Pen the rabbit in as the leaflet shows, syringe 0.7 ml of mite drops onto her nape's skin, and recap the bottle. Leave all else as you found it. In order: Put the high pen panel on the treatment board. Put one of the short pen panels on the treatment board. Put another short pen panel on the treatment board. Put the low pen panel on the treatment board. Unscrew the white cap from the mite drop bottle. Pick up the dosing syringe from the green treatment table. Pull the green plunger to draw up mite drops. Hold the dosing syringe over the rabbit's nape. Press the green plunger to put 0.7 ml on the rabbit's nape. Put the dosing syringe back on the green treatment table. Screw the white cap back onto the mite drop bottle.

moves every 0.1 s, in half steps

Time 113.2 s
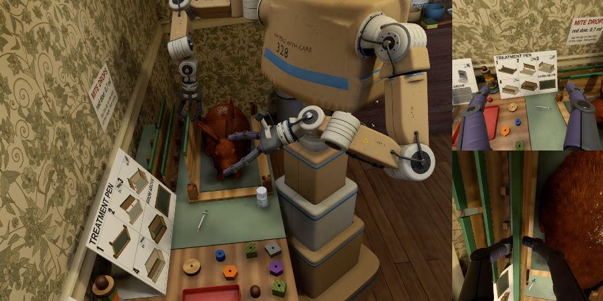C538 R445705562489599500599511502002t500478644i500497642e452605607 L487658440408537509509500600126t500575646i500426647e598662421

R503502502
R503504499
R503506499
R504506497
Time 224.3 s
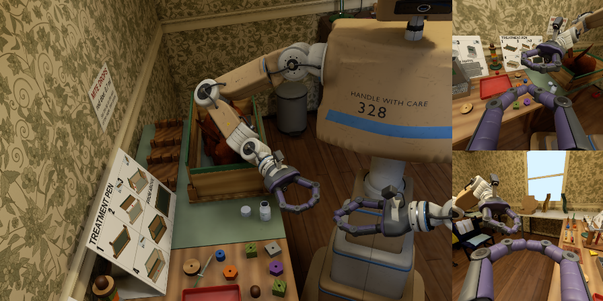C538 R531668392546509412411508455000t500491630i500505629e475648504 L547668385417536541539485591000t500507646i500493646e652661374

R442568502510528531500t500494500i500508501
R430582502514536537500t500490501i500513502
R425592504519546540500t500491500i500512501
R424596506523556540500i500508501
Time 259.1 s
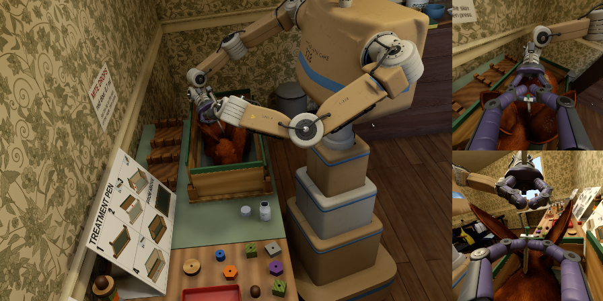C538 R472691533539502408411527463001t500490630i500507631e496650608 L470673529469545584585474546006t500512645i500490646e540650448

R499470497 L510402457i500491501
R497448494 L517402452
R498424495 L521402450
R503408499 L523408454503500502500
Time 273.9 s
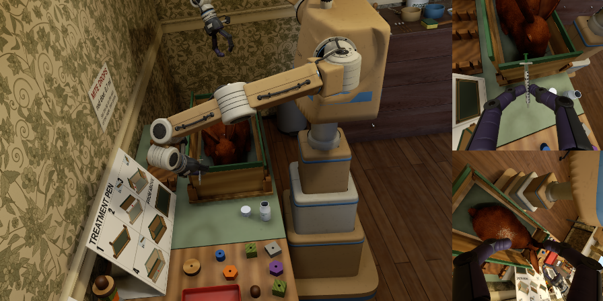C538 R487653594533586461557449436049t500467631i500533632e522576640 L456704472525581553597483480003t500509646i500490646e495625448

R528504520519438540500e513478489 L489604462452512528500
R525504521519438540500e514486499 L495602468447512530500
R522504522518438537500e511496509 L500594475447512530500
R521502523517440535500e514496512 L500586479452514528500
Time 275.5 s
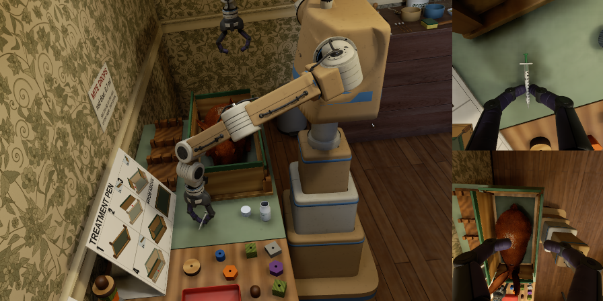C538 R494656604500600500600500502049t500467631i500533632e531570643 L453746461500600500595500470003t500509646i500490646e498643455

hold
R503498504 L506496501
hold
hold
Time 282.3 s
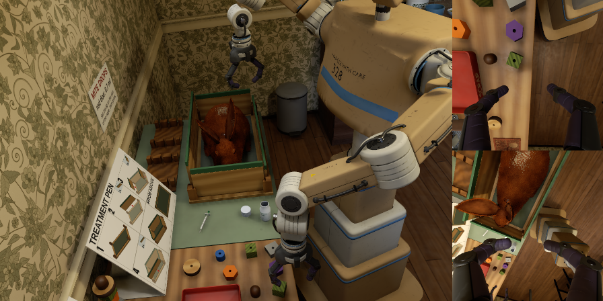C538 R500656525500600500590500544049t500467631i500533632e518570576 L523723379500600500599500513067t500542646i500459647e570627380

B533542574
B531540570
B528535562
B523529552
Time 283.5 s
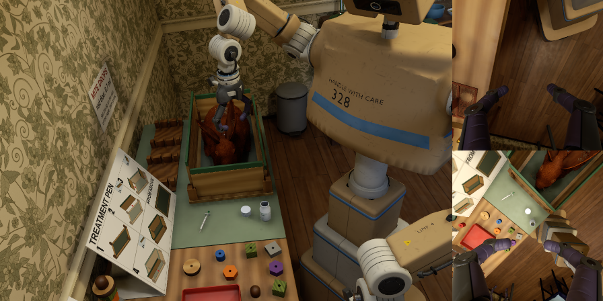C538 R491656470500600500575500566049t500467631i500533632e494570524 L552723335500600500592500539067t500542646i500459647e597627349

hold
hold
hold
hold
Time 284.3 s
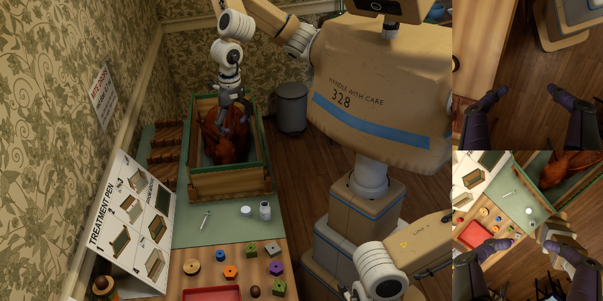C538 R491660471500600497568503573049t500467631i500533632e492573526 L548723343497599516592496539067t500542646i500459647e595628350

R506558515489462503500e466550520 L460500606557498513500
R506568515490454506500e466552516 L460502613559494517500
R506580515493448508500e465560506 L465506618559490521500
R505588512496442511500e463566497 L471508623558486523500
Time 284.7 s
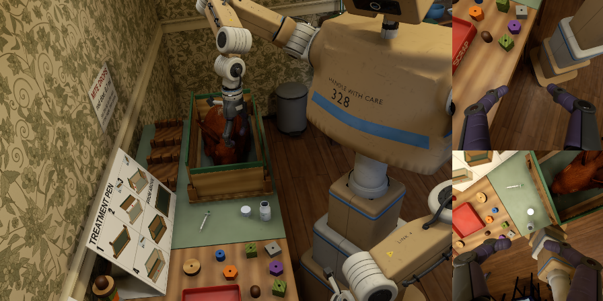C538 R491674474499600490542509590049t500467631i500533632e485583530 L538724366486584552592491539067t500542646i500459647e591637355

R506592506498442512500 L476510626553484525500
R508594498499442513500e467570468 L479508628544482527500
R509592491501444510500e471576461 L483506625537484528500
R509594489503446506500 L485502626532486525500
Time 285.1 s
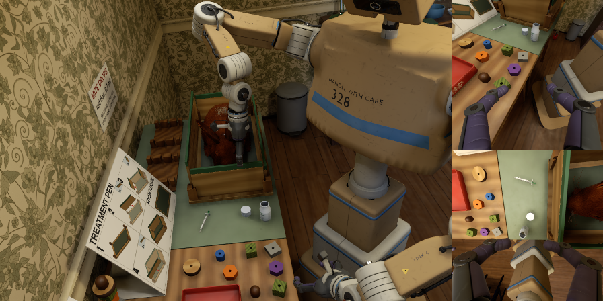C538 R492694473496599489502511599049t500467631i500533632e479598524 L532726392467560573588493546067t500542646i500459647e602653355

R504592489507450504500 L482498627527490522500
R500594488508454502500e487580458 L478496630523494520500
R497592489509456500500e492576461 L475496628518496517500
R495592493510458499500e497570460 L473498631515496515500
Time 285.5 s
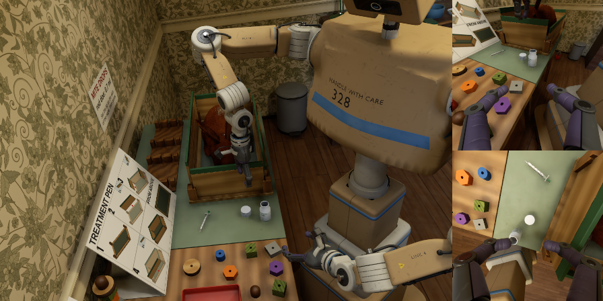C538 R492714471498600494469505595049t500467631i500533632e476613516 L527725418457543579587497549067t500542646i500459647e607666362

R494582494510462499500e502566464 L471502630515494515500e487546561
R497568496508470498500e504560477 L470506620516490513500
R499560497505480498500e505552482 L472508608516486513500
R501548498e505536487 L479510582512486511500
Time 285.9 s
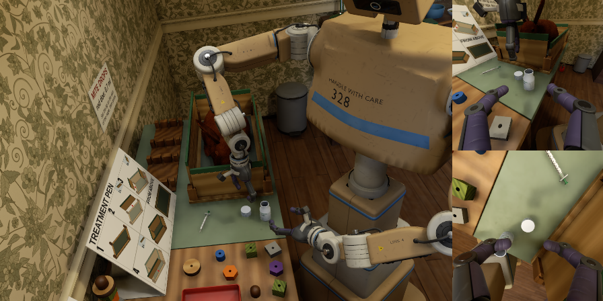C538 R491729470500600500448500586049t500467631i500533632e477625509 L520726442449530581584499554067t500542646i500459647e605675376

R502526501499498502500e503516490 L490506547507490508500
R503506499e501506498
Re500502500
hold
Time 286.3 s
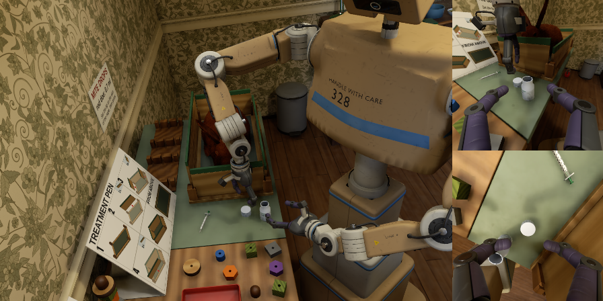C538 R491733470500600500448500585049t500467631i500533632e477627509 L519727448445525579582500557067t500542646i500459647e605678381

R502498501 L502500501
R502508501e501522507 L502508501e499516513
R502524501e501550514 L502524501e504540525
R503540499e502572517 L503538502e502556529
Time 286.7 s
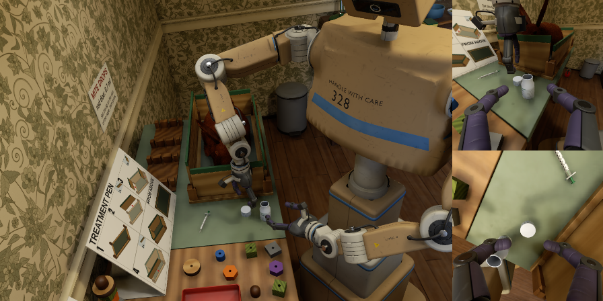C538 R491736470500600500448500585049t500467631i500533632e477632510 L519730448444526579582500557067t500542646i500459647e606682383

R502548501500500500500e502578517 L504548500e499558527
R503544499e503576515 L503544499e495554525
R503536499e503568515 L503536499e500552521
R503518499e503548511 L502516501e499534518
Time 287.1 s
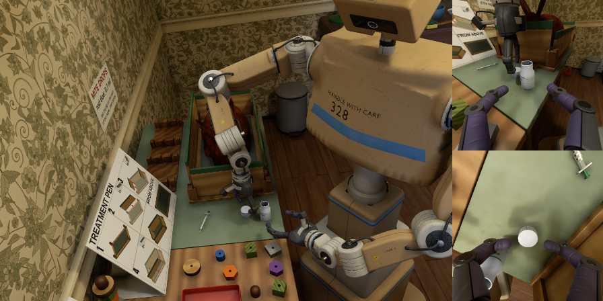C538 R491745470500600500448500585049t500467631i500533632e478647514 L519739448444526579582500557067t500542646i500459647e606694388

Re503524506 Le496514511
R503496499
hold
hold
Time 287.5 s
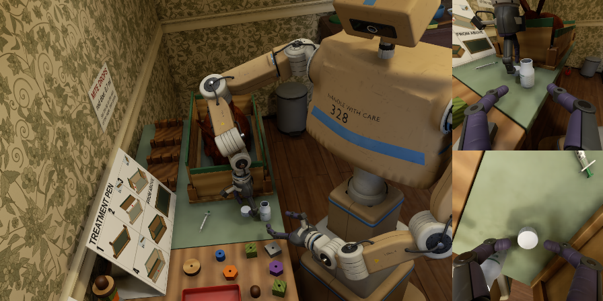C538 R491746470500600500448500585049t500467631i500533632e478650515 L519740448444526579582500557067t500542646i500459647e606696390

L503498499
hold
Le495494484
Le496490475
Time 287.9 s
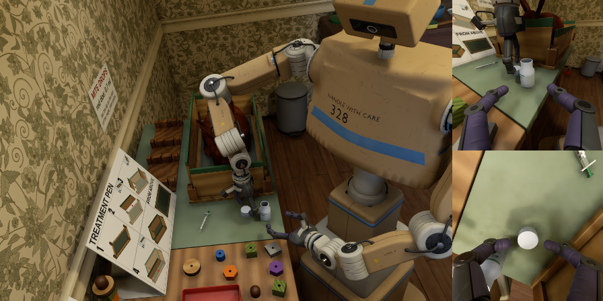C538 R491746470500600500448500585049t500467631i500533632e478650515 L519740448445526579582500557067t500542646i500459647e606695389

R503498499t500503499i500497499 Lt500497500i500504500e495488472
R504514500t500505499i500495499 Lt500495500i500505500
R504534500 L502498501i500505500
R503532502i500495499 Lt500495500i500505500
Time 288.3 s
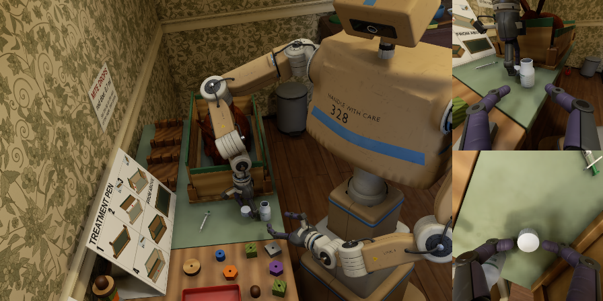C538 R491749470500600500448500585042t500471630i500529631e479652514 L519740448445526579582500557058t500537646i500463647e606694386

R503514502t500507500i500495500 Lt500498500
Ri500495500 Lt500484497i500524494
Rt500504500i500495500 Lt500495500i500508499
R503498499t500500499i500495498 Lt500501501i500498501
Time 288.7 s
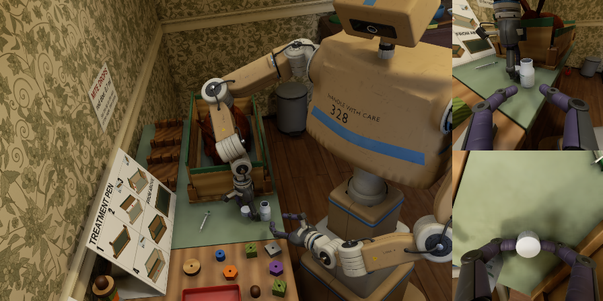C538 R491751471500600500448500585032t500476631i500525631e479653514 L518740449445526579582500557032t500526645i500478644e606694386

Rt500510494i500479489
Rt500521487i500467477 Li500493501
Rt500525484i500464472 Lt500501500
Ri500465473
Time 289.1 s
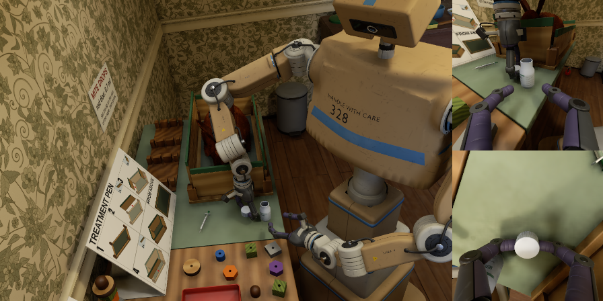C538 R491752470500600500448500585029t500476630i500522629e479653514 L518740449445526579582500557048t500533646i500468647e606694386

Rt500527483i500463472
hold
R503494499t500526482
R503478499
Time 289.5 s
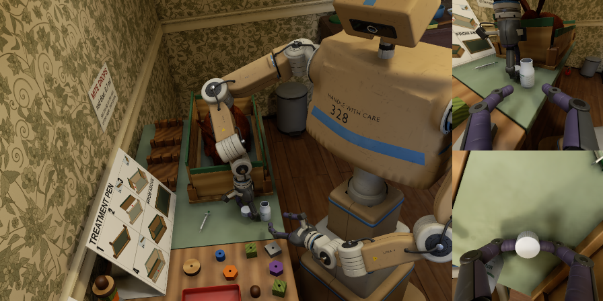C538 R491751470500600500448500585029t500477630i500523630e479653514 L518740449445526579582500557049t500533646i500468647e606694386

R503458499
R499448493500490500500
R494450483500478500500
R489456471497462501500
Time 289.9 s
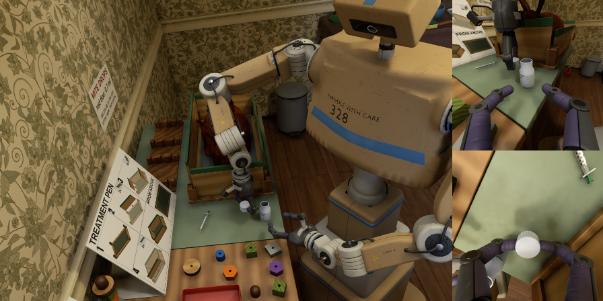C538 R491743469500600499442501581029t500478630i500523630e478648514 L519740449445526579582500557049t500533646i500468647e606694386

R485460464496450503500
R491454463491436504500
R502448467484428507500
R516450479485418506500
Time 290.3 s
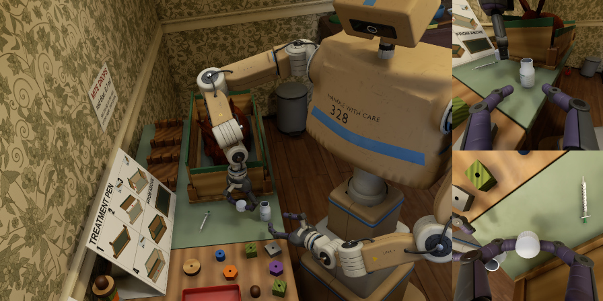C538 R489734461499600492413503550029t500478630i500523630e477642513 L518740448445526579582500557049t500533646i500468647e606694386

R528458490493410501500
R544470499503410499500
R555480503508412502500 L502498501
R560488508510422506500e507472447 L493500512500502500500
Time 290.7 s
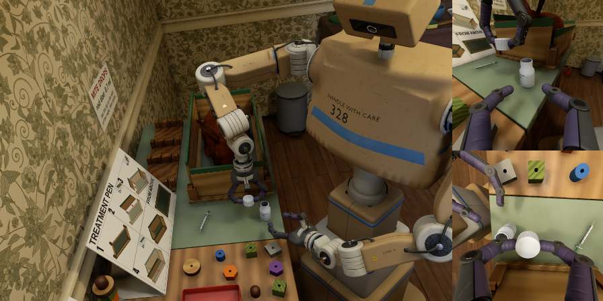C538 R496728461503600492401502489029t500478630i500523630e476637511 L518740449445526579582500557049t500533646i500468647e606694386

R559494510510434506500e510470441 L483506527498504499500
R551498510509448505500e511480447 L474510538
R543502510507460504500 L473510540e451484539
R529512505505472503500e511490463 L476510544500500500500e452478542
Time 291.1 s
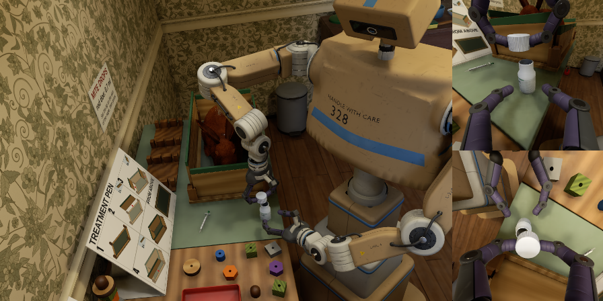C538 R507728463501600499413500451029t500478630i500523630e478633501 L514743455446526580583500556049t500533646i500468647e598692392

R517522503502484501500e512476461 L475508541e452474542
R508522502e508476473 L485508526
R503506499500500500500e504486489 L494500510
hold
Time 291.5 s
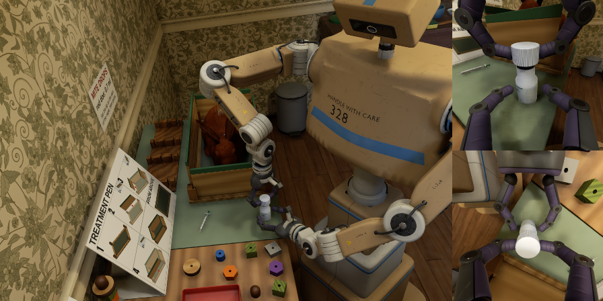C538 R508732463500600500416500445029t500478630i500523630e480629495 L510745461446526580583500556049t500533646i500468647e592689397

hold
hold
hold
hold
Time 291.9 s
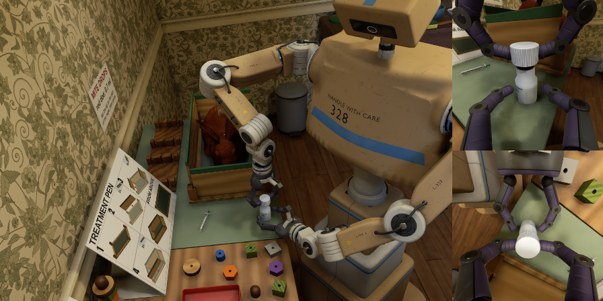C538 R508731463500600500416500445029t500478630i500523630e480629495 L510744461446526580583500556049t500533646i500468647e592689397

hold
L503496499
L504498497
hold
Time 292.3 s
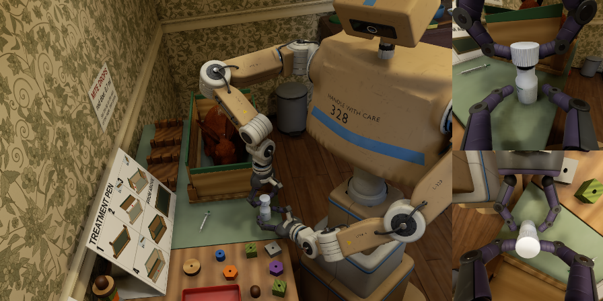C538 R508732463500600500416500445029t500478630i500523630e480629495 L510745461446526580583500556049t500533646i500468647e592689397

hold
hold
R503498499
R503502499e501498494 L503496499
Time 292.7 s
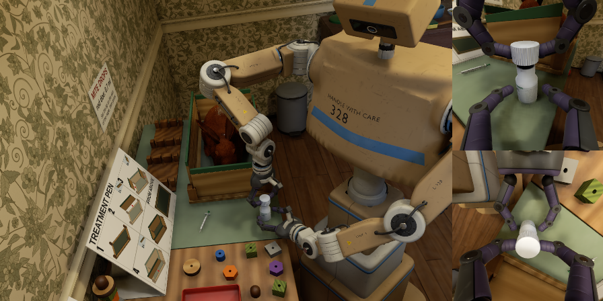C538 R508732463500600500416500445029t500478630i500523630e480629495 L510745461446526580583500556049t500533646i500468647e592689397

R502506501e503496490
R502508501e504496489
R502508501e504496493
R503508499e504498489
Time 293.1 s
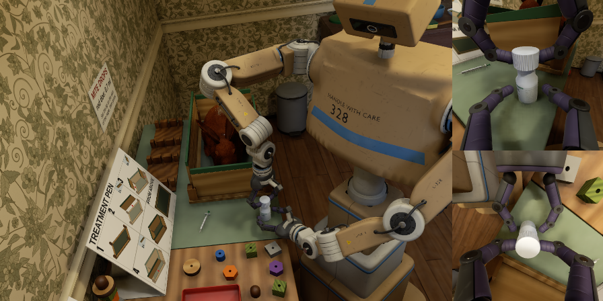C538 R508734463500600500416500445029t500478630i500523630e481628493 L510745461446526580583500556049t500533646i500468647e592689398

R503508499e505496491
R502496501e499502502
hold
hold
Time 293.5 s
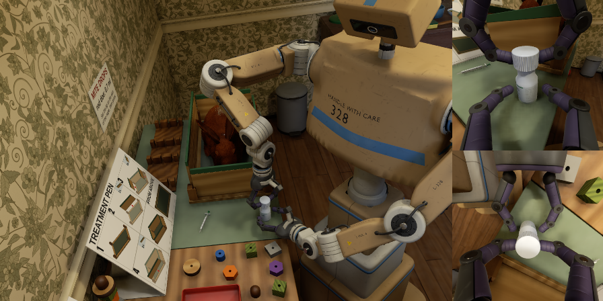C538 R508734463500600500416500445029t500478630i500523630e481628493 L510745460446526580583500556049t500533646i500468647e592689397

R503498499
hold
hold
R504486500
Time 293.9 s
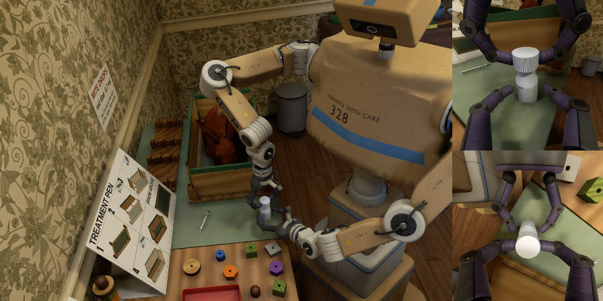C538 R508734463500600500416500445029t500478630i500523630e481628493 L510745461446526580583500556049t500533646i500468647e592689397

R503478502
R503482502
hold
R503496499
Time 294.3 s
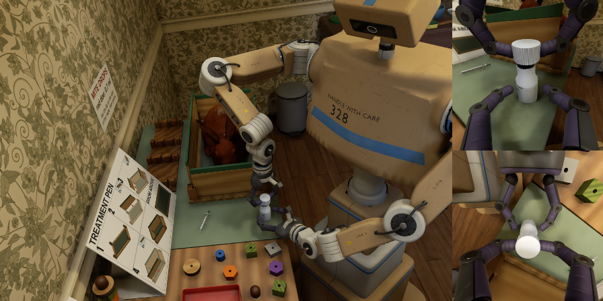C538 R509731463500600500416500445029t500478630i500523630e481626494 L510745461446526580583500556049t500533646i500468647e592689397

hold
hold
hold
hold
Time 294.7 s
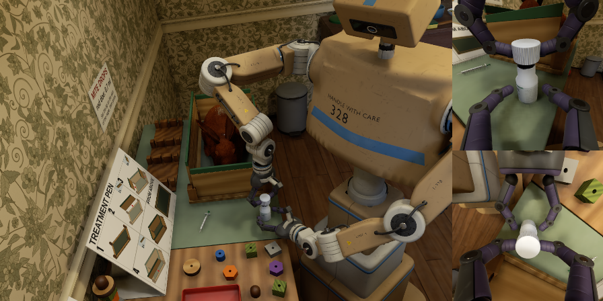C538 R508731463500600500416500445029t500478630i500523630e481626494 L510745461446526580583500556049t500533646i500468647e592689397

R502500501
R500504500
R501508498
R501508498
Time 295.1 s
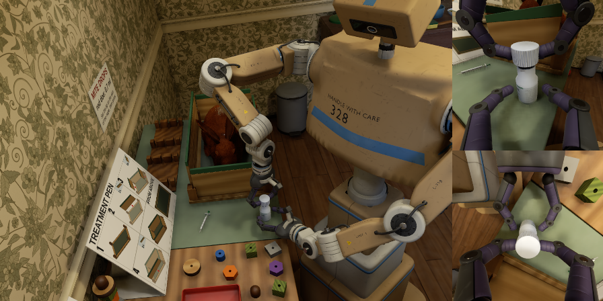C538 R508732463500600500416500445029t500478630i500523630e481627493 L510745461446526580583500556049t500533646i500468647e592689397

R503508499
R503508499e503504490
R503510499e505498487 Le496496503
R502508501e505498487
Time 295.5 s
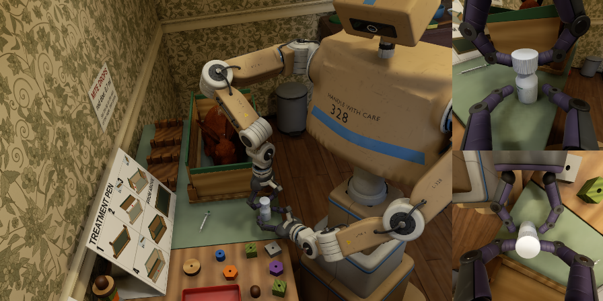C538 R508735463500600500416500445029t500478630i500523630e482628492 L510744461446526580583500556049t500533646i500468647e592689398

R503508502e506498490 Le498502499
R504508500e506498490
R503510499e506500490 Le499502497
R503508499e505500491
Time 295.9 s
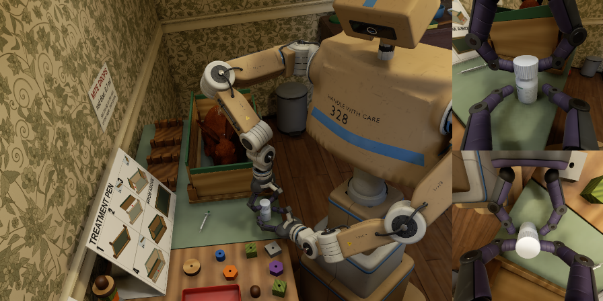C538 R508737463500600500416500445029t500478630i500523630e483627490 L510745461446526580583500556049t500533646i500468647e592690397

R502496501e499502502 L503496499
hold
R503498499
hold
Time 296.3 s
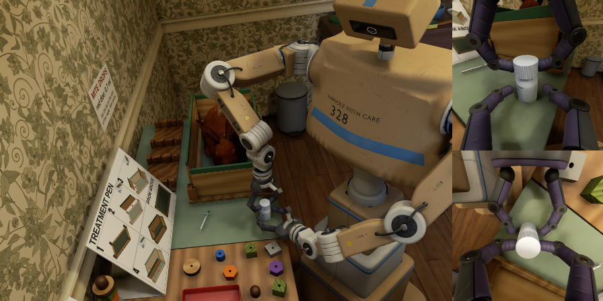C538 R508737463500600500416500445029t500478630i500523630e482627490 L510745460446526580583500556049t500533646i500468647e592690397

hold
hold
L501498503t500495500i500505500
R502500501 L499498506
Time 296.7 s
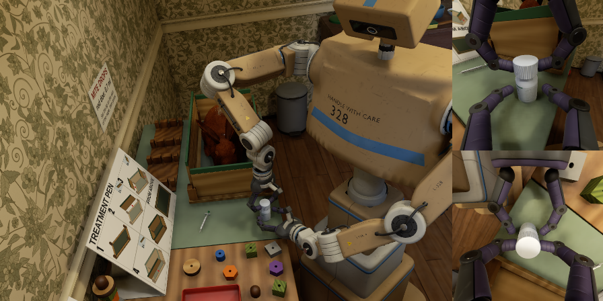C538 R508737463500600500416500445029t500478630i500523630e482627490 L510745461446526580583500556047t500532646i500469647e592690397

Lt500494500i500505500
Lt500494500i500505500
Lt500494500i500505500
Lt500494500i500505500
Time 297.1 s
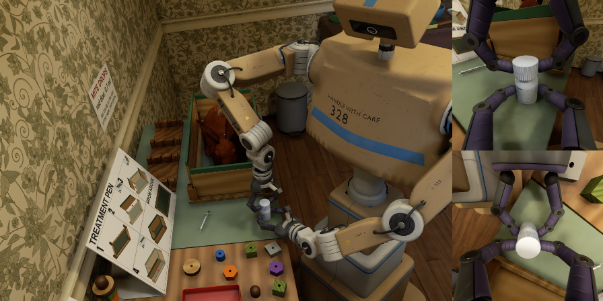C538 R508737463500600500416500445029t500478630i500523630e482628490 L509745461446526580583500556034t500524646i500474647e591690398

Lt500492498i500512497
R503500499500508500500 Lt500475489i500536483
R503498499500544500500 Lt500461476i500554463
R504498500500586500500e491528516 L503496499500498500500t500457472i500557455
